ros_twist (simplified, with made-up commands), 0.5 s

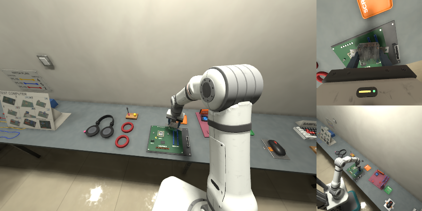R 471 271 114, 0 0 -100, 5 -100 0, 57. Head 24 43. Camera -1 184 735, 67 30 -68, 41 -91 0

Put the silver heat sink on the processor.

twist: {linear: {x: -0.095, y: 0.132, z: -0.054}, angular: {x: -0.01, y: 0.00, z: 0.47}}
gripper: {position: 0.049}
head: {pan: 0.00, tilt: 0.00}
